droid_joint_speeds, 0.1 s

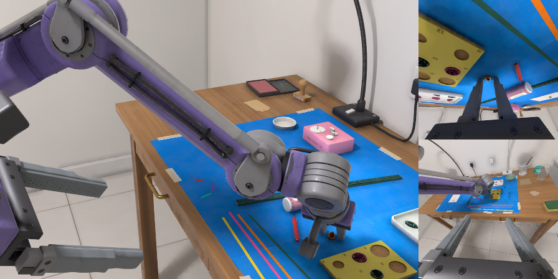R joints 8 -2 111 59 72 114, 442 -48 1052, 35 76 -54, 76 -57 -31, 80. L joints 6 55 119 -36 77 85, 618 392 765, 5 59 -80, -100 8 0, 23. Torso joints 289. Camera 670 -362 1339, -33 82 -47, 93 37 0

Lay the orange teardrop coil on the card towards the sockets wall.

[0.00, 0.00, 0.00, 0.00, 0.00, 0.00, 0.00, 0.00, 0.00, 0.00, 0.00, 0.00, 0.00, 0.75, 0.000]
